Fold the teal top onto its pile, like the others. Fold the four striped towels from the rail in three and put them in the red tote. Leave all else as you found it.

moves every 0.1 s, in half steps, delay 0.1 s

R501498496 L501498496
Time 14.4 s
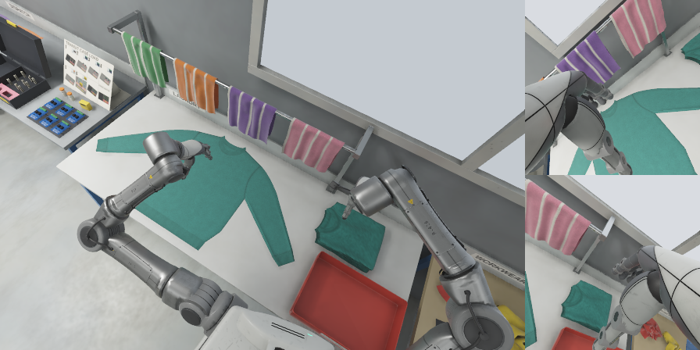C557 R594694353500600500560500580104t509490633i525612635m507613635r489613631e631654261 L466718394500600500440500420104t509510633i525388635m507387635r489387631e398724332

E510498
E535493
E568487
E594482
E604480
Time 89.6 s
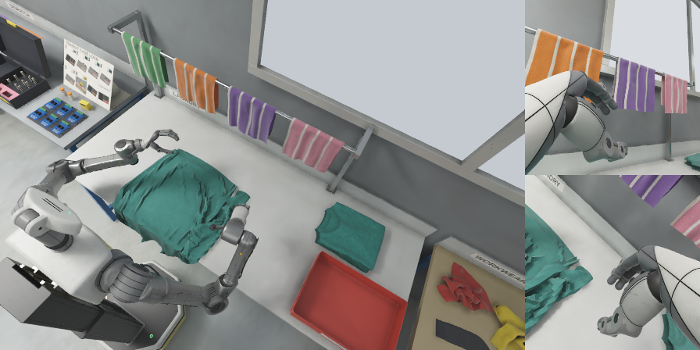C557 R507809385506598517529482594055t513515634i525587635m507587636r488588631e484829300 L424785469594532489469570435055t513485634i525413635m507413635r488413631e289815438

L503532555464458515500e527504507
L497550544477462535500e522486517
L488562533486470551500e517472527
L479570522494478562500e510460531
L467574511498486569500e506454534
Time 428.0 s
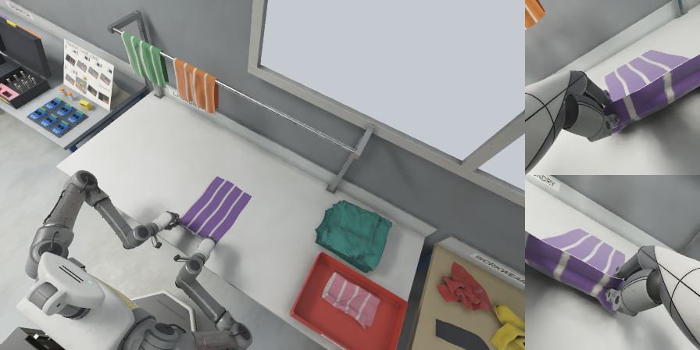C557 R470853368504594535549468581000t520558629i526565637m506557634r489554631e509832261 L429853392528594520452532419000t520442629i526436637m507442634r489446632e332788408

Rt502524485 Lt502475484
Rt502524485 Lt502475484
R500500496t502524485 L498502497t502475484
R496506493497500499500t502524485 L495508491498500501500t502475484
R493510488t502522486i494471487m500490495 L493510488t502477486i494527488m499509496
R493508488t500510494i496479491m500494497r500503500 L493508488498500501500t500489494i496520492m499505498r500497500
R494504490t497491503i497490497m500501500r500507500 L494504490t498508503i497508497m500499501r500494500
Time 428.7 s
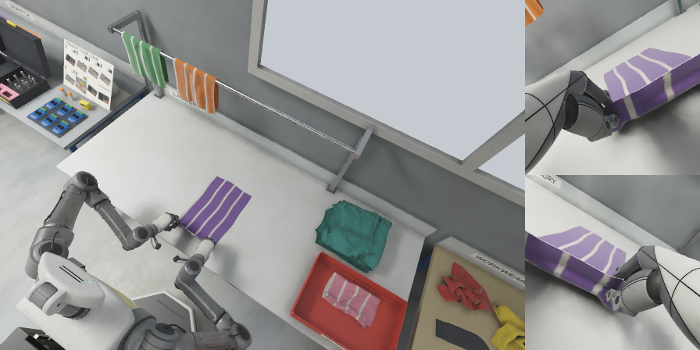C557 R469855366504594534548469582000t520558629i527565637m506557634r489554631e509833260 L428855391528594519451531418000t520443629i527436637m506443634r489446632e332790408

R496500493t496481505i498497498m501505501r500509500 L496500493t496519505i497501498m501494501r500491500
R496500493t496481506i497496498r500506500 L496500493t496519505i497503498m501495501r500495500
R496500493t496478505i498500498m501509501r500506500 Lt495525506i498501499m501490502r500494500
R497500495t499492502i500502500m500504500r500503500e505496504 L497500495t498510502i500499500m500496501r500498500
R497500495t499496500i501505501m500505500r500505500 L497500495t499505500i500495500m500495500r500495500
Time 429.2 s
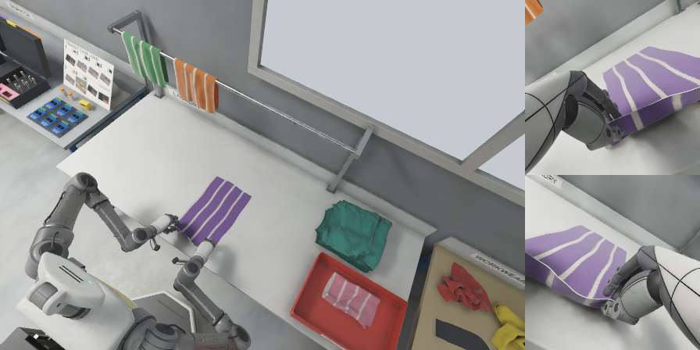C557 R468855365504594534548469582013t516535635i524562635m507565635r489564631e508833259 L427855389527594519451531418013t516465635i524437635m507435636r489436631e332791407

R497500495t500501499i501503501m500501500r500502500 L496500493t500498499i500497500m500499499r500498500
R496500493t500498499i500505500m500504500r500505500 L498500492t500502499i500495500m500496499r500495500
R496500493t500499500i500502500m500501500r500501500 L498500492t500501500i500498500m500499500r500498500
R495498491t499496500i500505500m500504500r500504500 L495500491t499504500i500495500m500496500r500495500
R494498490498500501500t500498500i500502500m500502500r500502500 L494498490i500497500r500497500e501498502
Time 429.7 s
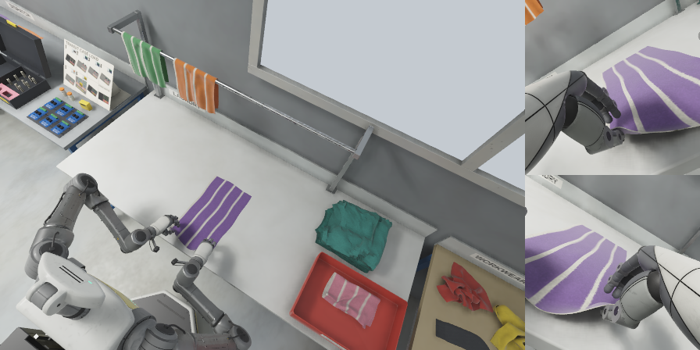C557 R468856363504594534548469582020t516533634i525568635m507569635r489569631e508833258 L426856388528594519451531418020t516468634i525432635m507431635r489431632e332792407

R490498483t499496500i500505500m500504500r500505500 L491498485t499504500i500496500m500496500r500495500e501498502
R488498477t500499500i500501500m500501500r500502500 L487496478498500501500t500502500i500498500r500498500
R485496471498500501500t499496500i500504500m500504500r500504500 L484496472t499503500i500497500m500496500r500497500
R484496472497500502500t500498500i500501500m500502500r500501500 L484496472498500501500m500498500
R487496478497500502500t499496500i500504500m500504500r500504500 L486494476497500502500t499504500i500496500m500497500r500496500
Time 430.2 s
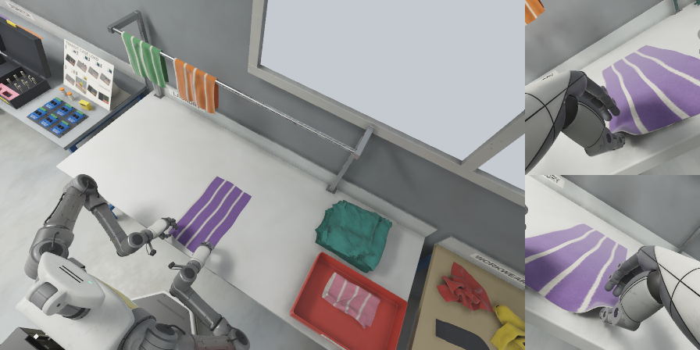C557 R465855358503595532549470582029t515528634i525573635m507573635r489574631e507834256 L423855383527595518451530418030t515472634i525426635m507426635r489426632e331793406

R492488486497500502500t500499500i500501500m500501500r500501500 L491490485495500503500t500502500i500498500r500498500
R498474497495500503500t499496500i500504500m500504500r500504500 L498476497495500503500t499503500i500497500m500496500r500497500e503478510
R503458505495500503500t500498500i500502500m500501500r500501500e514488536 L506458506495500503500m500498500e505462516
R508444514495500503500t499496500i500504500m500504500r500504500e519482547 L510442513495500503500t499504500i500496500m500497500r500496500e501450518
R511438519493500504500t500499500i500501500m500501500r500501500e517480553 L511438519495500503500t500502500i500498500r500498500e501444518
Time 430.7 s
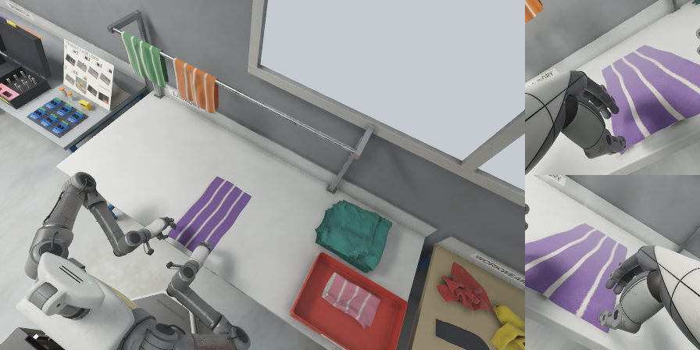C557 R464849357501596529549475583037t514524634i525577636m507577635r489578631e508834258 L422849381525596514451525417038t514476634i525422635m507422635r489422632e331790407

R510446522492500502500t499496500i500504500m500504500r500504500e514480552 L512446521495500503500t499503500i500497500m500496500r500497500e503446517
R514462524t500499500i500501500m500501500r500501500e513482546 L514462524496500505500m500498500
R520480534495500499500t499496500i500504500m500504500r500504500e512482540 L520480534499500505500t500503500i500497500m500497500r500497500
R526494545495500499500t500499500i500501500m500501500r500501500e511482538 L528494544499500505500
R535498559495502499500t499497500i500503500m500503500r500503500e513476541 L536498558499500505500t500502500i500498500m500498500r500498500
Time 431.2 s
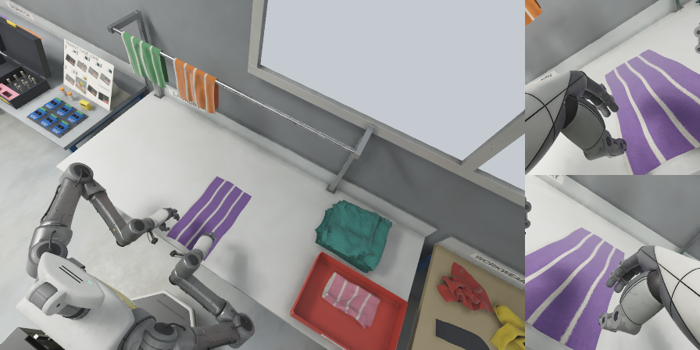C557 R468839364499597523550480585045t514520634i525581636m507581635r489582631e511829270 L427839389521597510450520416046t514480634i525418635m507418635r489417632e332778411

R542502571495502499500t500499500i500501500m500501500r500501500e514474547 L542500571499498505500t500502500i500498500r500498500
R548502581495500499500t500497500i500503500m500503500r500503500e513470553 L549500583499498505500t500502500m500498500
R552502588495500499500i500501500m500501500r500501500e509470555 L552502588499500505500t500502500i500498500r500498500
R555500593496502498500t500497500i500502500m499502500r500503500e505468560 L556500590499500505500t500502500i500498500m500498500
R555500593496502498500r500501500e502466562 L555500593500500504500t500502500i500498500m500498500r500498500
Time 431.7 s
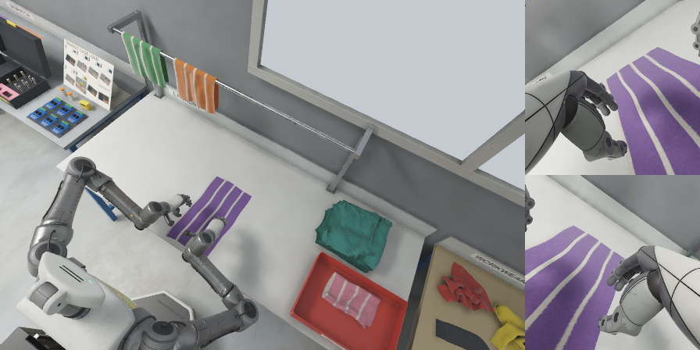C557 R481840385500599516550486585050t513517634i525584636m507584635r488585631e515822283 L439841410515599508449514415051t513483634i525415635m507415635r489415632e338770413

R554502591496500498500t500498500i500503500m500502500r500502500e498466559 L554502591500500504500t500502500
R551500586496500498500i500502500m500502500e495468559 L551500586500498504500t500502500i500498500m500498500r500498500
R546500577t500498500i500502500m500502500r500502500e493470555 L546500577500498504500t500502500
R540500567499502498500m500502500r500502500 L540500567t500502500i500498500m500498500r500498500
R532500553t500498500i500502500m500502500r500503500 L532498553501500502500t500502500r500498500
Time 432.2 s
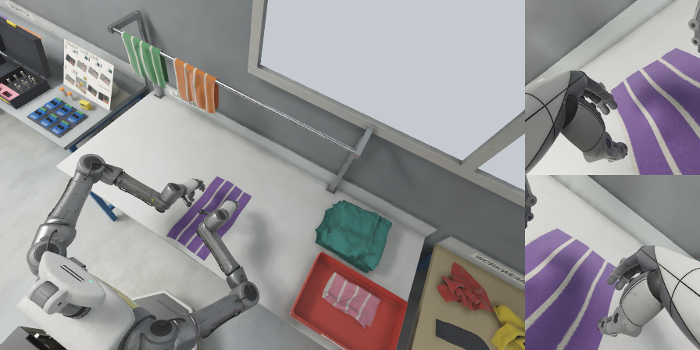C557 R494841408502599511551489586056t513515634i525587636m506587635r488587631e515813298 L453842433509599506449510415056t513485634i525413635m507413635r489412632e349765414

R521500536499500498500r500502500 L521500536501500502500
R509498515 L509500515
hold
hold
hold
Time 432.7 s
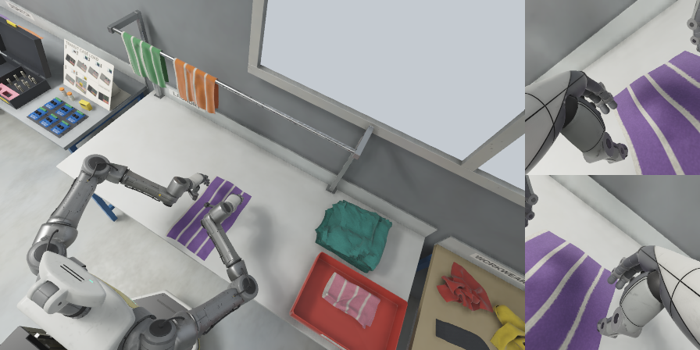C557 R498842415502599510551490586059t512514634i525588636m506588635r488589631e513810304 L457842439508599507449510415059t512487634i525412635m507412635r489411632e354765414

hold
R500500500
R500500500 L502500499
R499500498
L499500498
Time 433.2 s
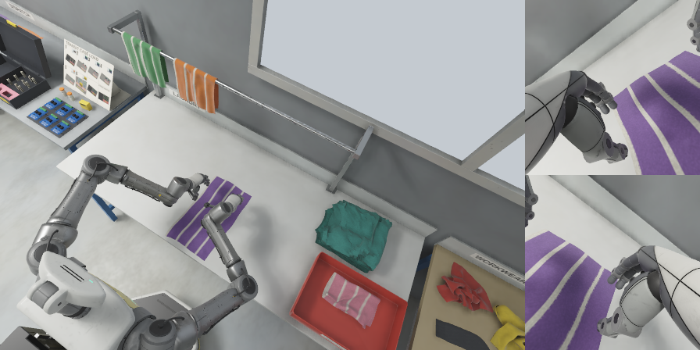C557 R498842415502599510551490586059t512514634i525588636m506588635r488589631e513810304 L457842440509599507449510415059t512487634i525412635m507412635r489411632e354765414

hold
hold
R503512501 L503512498501500502500
R505526501497500499500t500499500i500501500m500501500 L507526500499500503500i500499500
R508538502 L510536501498500504500e527518495
R509540504496502500500 L509540504499500505500e529516494
